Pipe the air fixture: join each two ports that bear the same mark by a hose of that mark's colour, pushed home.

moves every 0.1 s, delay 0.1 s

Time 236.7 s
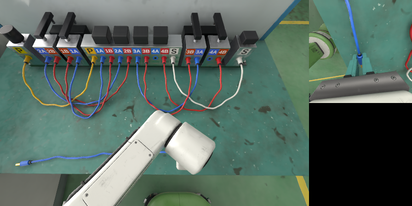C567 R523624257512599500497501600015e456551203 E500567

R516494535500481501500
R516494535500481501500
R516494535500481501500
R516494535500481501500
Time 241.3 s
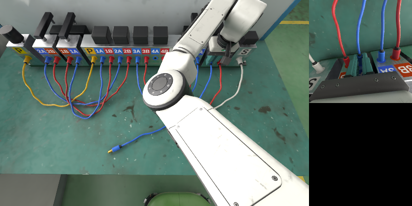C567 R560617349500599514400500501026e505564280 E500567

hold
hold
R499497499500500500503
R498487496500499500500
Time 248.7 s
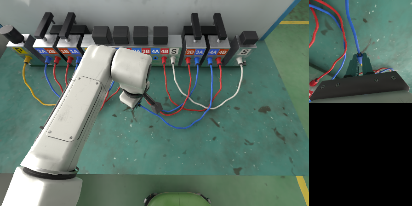C567 R479616301490599508441500419016e458553219 E500567

R513493527502520500500
R513494527502520500500
R513493527502519500500
R512493527502519500500
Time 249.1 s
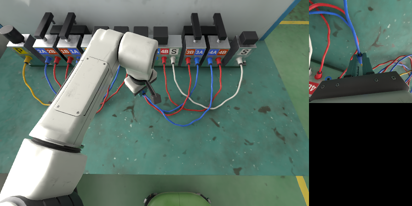C567 R485613313493599513421502439016e459551228 E500567

R512493527502519501500
R512493527503519501500e504492522
R513493528503519501500
R513494527503519501500
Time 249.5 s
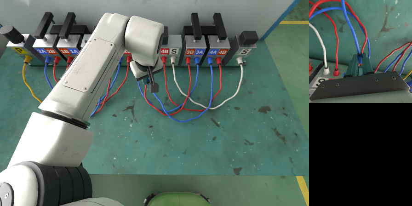C567 R490610325496598518407503464016e461548238 E500567

R513494527503519502500
R512496528503519502500
R512503531503518502500
R511512531503516502500
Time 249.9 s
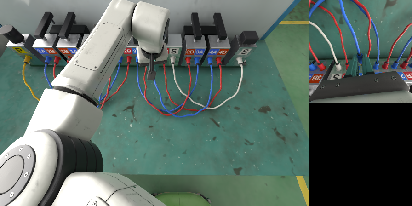C567 R495609337499598522400501490016e465547247 E500567

R507519525502511501500e512506518
R503521516501505501500
R501514507
hold
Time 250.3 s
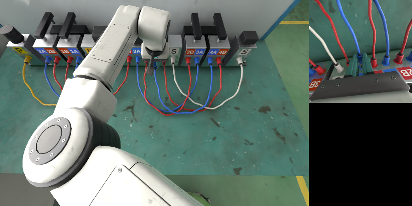C567 R497617344500597524400500501016e469550253 E500567

hold
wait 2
R500499504
R500499508
R500499510
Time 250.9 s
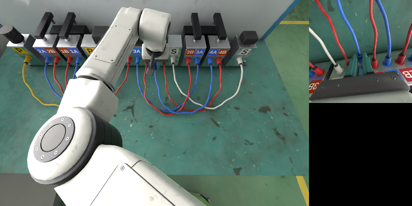C567 R497617346500597524400500501016e470550255 E500567

R500499509
R500499509501500500500
R500500512
R500500513503500500500
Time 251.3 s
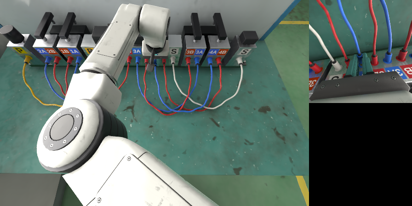C567 R497617349500597523400500501016e472550258 E500567

R499499514504500500500
R499498515506500500500
R499498518507499500500
R499497518
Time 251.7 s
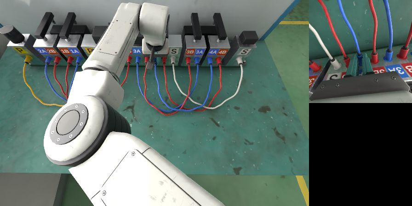C567 R497617351501597525400501501016e473551259 E500567

hold
hold
R499499507503500501500
R499500501500500501511
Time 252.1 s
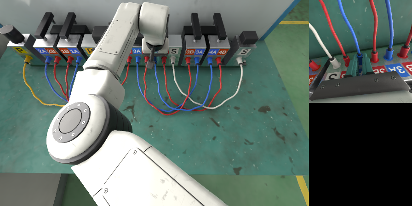C567 R497617352501597524400501501016e473551259 E500567

R499500500
R500500501501499500500
hold
hold
